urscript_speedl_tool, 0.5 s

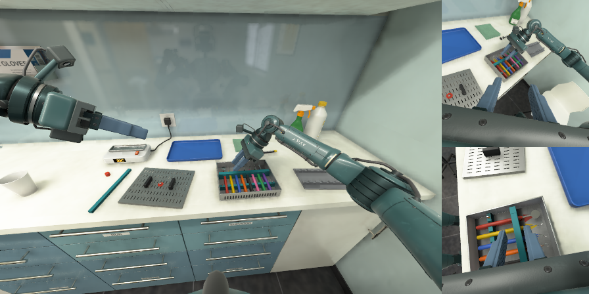R 61 391 457, -57 82 -4, -7 0 100, 30. L -174 143 274, 72 56 41, 62 -25 -74, 47. Base. Head -1 34. Camera 469, 0 55 83, 100 0 0

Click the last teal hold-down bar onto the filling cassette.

speedl(in_tool([-0.096, -0.063, -0.162, -0.50, -0.02, 0.75]), a=5) # right
rq_move(186) # right
speedl(in_tool([-0.112, -0.232, 0.024, 0.48, -0.15, -0.24]), a=5) # left
rq_move(195) # left
set_base([0.000, 0.000, 0.000])
set_head([0.00, 0.00])
